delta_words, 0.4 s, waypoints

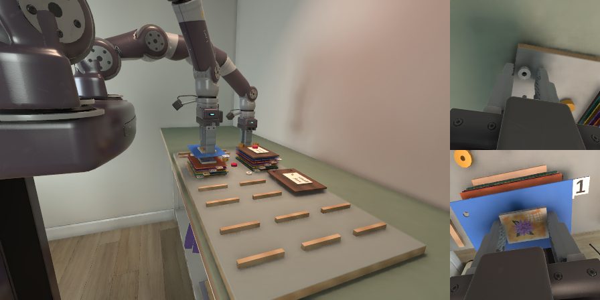R -52 166 645, 1 100 0, 34 0 -94, 58. L 98 223 923, 0 100 0, 33 0 -94, 31. Base. Camera 261, 1 26 97, 100 -3 0

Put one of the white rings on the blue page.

R left 1 down 17 away 3 tipaway 0 close 3 L down 8 near 1 tipaway 0 close 17 B500500500
